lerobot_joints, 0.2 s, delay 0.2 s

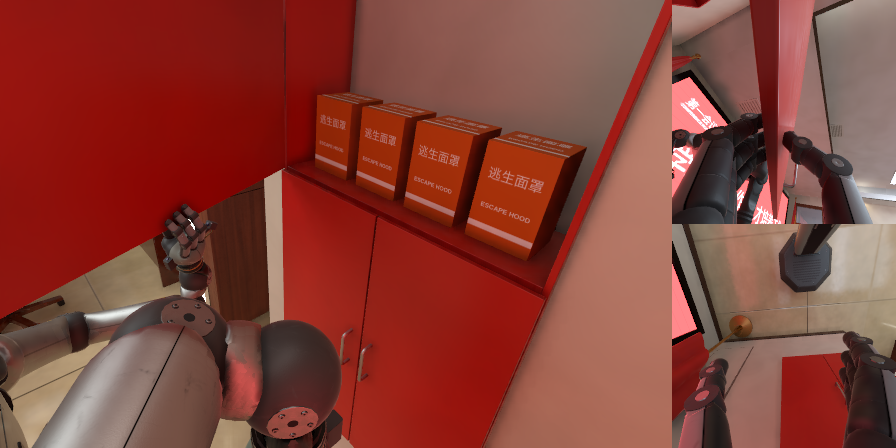R joints 4 145 40 122 -79 66 59, 336 -253 1425, 1 0 -100, 1 100 0, 126, tips 0 -75 145, 23 74 147, 0 74 147, -23 74 147. L joints 34 48 -37 107 69 52 -71, 444 286 1527, -23 -28 93, -38 91 18, 7, tips 0 6 144, 23 -18 146, 0 -19 147, -23 -20 146. Torso joints 868. Camera 230 -396 1879, 62 62 -48, 73 -68 6
{"right_j1.pos": 4.2, "right_j2.pos": 144.9, "right_j3.pos": 39.7, "right_j4.pos": 121.6, "right_j5.pos": -79.1, "right_j6.pos": 65.9, "right_j7.pos": 58.8, "right_grip.pos": 100, "right_thumb_x.pos": 0.0, "right_thumb_y.pos": -75.3, "right_thumb_z.pos": 145.1, "right_index_x.pos": 23.0, "right_index_y.pos": 73.6, "right_index_z.pos": 146.7, "right_middle_x.pos": 0.0, "right_middle_y.pos": 73.6, "right_middle_z.pos": 146.7, "right_ring_x.pos": -23.0, "right_ring_y.pos": 73.6, "right_ring_z.pos": 146.7, "left_j1.pos": 34.1, "left_j2.pos": 47.8, "left_j3.pos": -37.1, "left_j4.pos": 107.3, "left_j5.pos": 69.4, "left_j6.pos": 51.7, "left_j7.pos": -71.3, "left_grip.pos": 6, "left_thumb_x.pos": 0.0, "left_thumb_y.pos": 6.2, "left_thumb_z.pos": 143.6, "left_index_x.pos": 23.0, "left_index_y.pos": -18.4, "left_index_z.pos": 146.2, "left_middle_x.pos": 0.0, "left_middle_y.pos": -18.8, "left_middle_z.pos": 146.8, "left_ring_x.pos": -23.0, "left_ring_y.pos": -19.8, "left_ring_z.pos": 146.1, "t1.pos": 868.2}

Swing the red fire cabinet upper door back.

{"right_j1.pos": 4.3, "right_j2.pos": 145.1, "right_j3.pos": 39.6, "right_j4.pos": 121.5, "right_j5.pos": -79.2, "right_j6.pos": 66.0, "right_j7.pos": 58.6, "right_grip.pos": 100, "right_thumb_x.pos": 0.0, "right_thumb_y.pos": -75.3, "right_thumb_z.pos": 145.1, "right_index_x.pos": 23.0, "right_index_y.pos": 73.6, "right_index_z.pos": 146.8, "right_middle_x.pos": 0.0, "right_middle_y.pos": 73.6, "right_middle_z.pos": 146.8, "right_ring_x.pos": -23.0, "right_ring_y.pos": 73.6, "right_ring_z.pos": 146.8, "left_j1.pos": 25.3, "left_j2.pos": 44.9, "left_j3.pos": -20.1, "left_j4.pos": 105.5, "left_j5.pos": 69.4, "left_j6.pos": 55.0, "left_j7.pos": -49.2, "left_grip.pos": 0, "left_thumb_x.pos": 0.0, "left_thumb_y.pos": -2.8, "left_thumb_z.pos": 139.0, "left_index_x.pos": 23.0, "left_index_y.pos": -12.4, "left_index_z.pos": 144.4, "left_middle_x.pos": 0.0, "left_middle_y.pos": -12.1, "left_middle_z.pos": 144.1, "left_ring_x.pos": -23.0, "left_ring_y.pos": -15.9, "left_ring_z.pos": 144.4, "t1.pos": 867.4}
